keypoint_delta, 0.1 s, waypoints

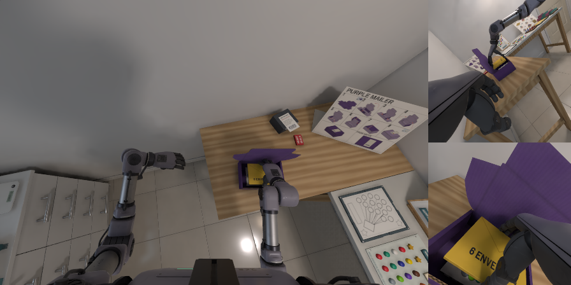R 256 764 122, 0 100 5, 0 -5 100, 96, tips 16 -15 121, 26 103 125, 5 103 125, -16 103 122, -38 96 106. L -191 735 147, 26 96 1, -96 26 -2, 42, tips 15 -19 125, 23 -75 126, 5 -75 125, -13 -75 122, -34 -76 109. Base. Head 0 69. Camera 856, 0 93 36, 100 0 0

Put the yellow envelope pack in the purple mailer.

R500510501500500507500500493t500515503i499486503m500493501r500497500l500500500 L500500499494501502503499502t500500500i500500500m500499500r500500500l500500500 B500501500 E495500
